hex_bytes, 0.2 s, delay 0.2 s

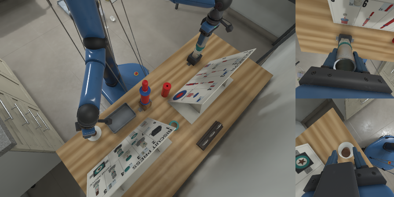R -286 740 122, -35 93 -12, -32 0 95, 50. L 323 651 614, 0 100 0, -76 0 -65, 48. Base. Camera 842, 2 93 37, 100 -2 0

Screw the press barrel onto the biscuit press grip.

7D97FE8688157FF80A7758017FF89980080080093E800800800
